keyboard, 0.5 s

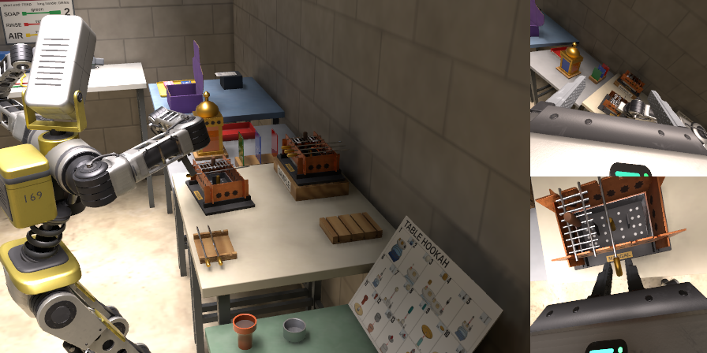R -250 754 1737, 38 91 15, 36 0 -93, 23. L -538 405 1765, 81 23 54, 58 -29 -76, 110. Base. Camera 1705, 0 41 91, 100 1 0

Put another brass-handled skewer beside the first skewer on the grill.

R> d24 r13 s76 k1 q15
